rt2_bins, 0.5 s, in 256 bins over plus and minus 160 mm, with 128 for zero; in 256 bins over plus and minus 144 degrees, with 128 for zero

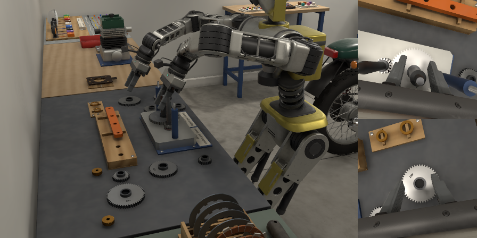R 510 -328 72, 50 1 -86, 1 -100 -1, 51. L 442 -37 100, 50 2 -87, 3 -100 0, 41. Base. Camera 710 1248 648, -23 -88 -42, -97 26 -1

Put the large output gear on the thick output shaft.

0 128 128 128 128 128 128 137 177 182 146 128 128 128 137 128 128 128
